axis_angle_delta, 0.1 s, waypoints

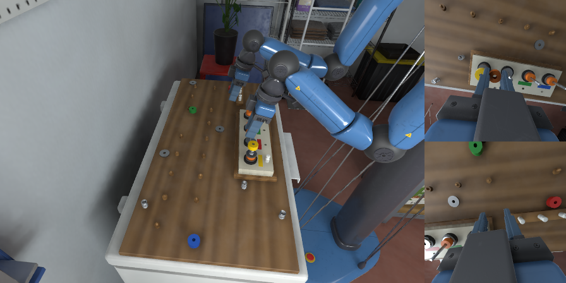R 528 -186 101, 24 2 -97, 6 -100 0, 39. L 466 89 152, 24 1 -97, 1 -100 0, 26. Base. Camera 541 684 654, 5 -72 -69, -100 -10 2

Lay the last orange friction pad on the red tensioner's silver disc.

right position: -0.1 -0.1 0.0; rotation: -0.25 -0.18 0.95 0.5
left position: -1.0 -4.5 -0.6; rotation: -0.74 0.25 0.62 0.4; gripper: 2.2
base: 0.0 0.0 0.0
